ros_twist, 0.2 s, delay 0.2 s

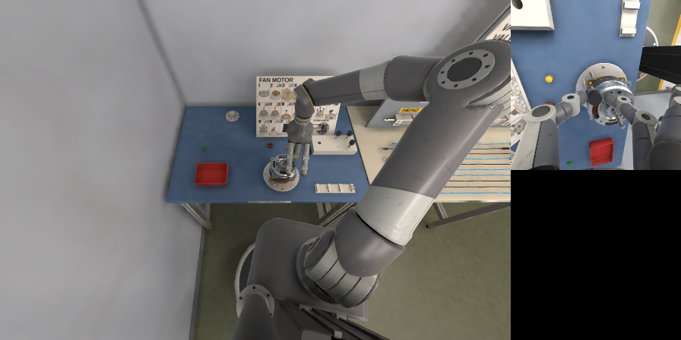R 506 106 139, -17 -2 -99, -97 -15 17, 30, tips 0 -28 175, 30 125 157, 0 25 178, -30 125 157. Base. Camera 3 171 873, 46 10 -88, 21 -98 0

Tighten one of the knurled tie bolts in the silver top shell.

twist: {linear: {x: 0.002, y: 0.000, z: -0.001}, angular: {x: 0.00, y: 0.00, z: -0.03}}
gripper: {position: 0.022}
thumb: {thumb_x: 0.000, thumb_y: -0.005, thumb_z: 0.003}
index: {index_x: 0.000, index_y: -0.006, index_z: 0.011}
middle: {middle_x: 0.000, middle_y: -0.006, middle_z: -0.005}
ring: {ring_x: 0.000, ring_y: -0.006, ring_z: 0.005}
cmd_vel: {linear: {x: 0.000, y: 0.000}, angular: {z: 0.00}}
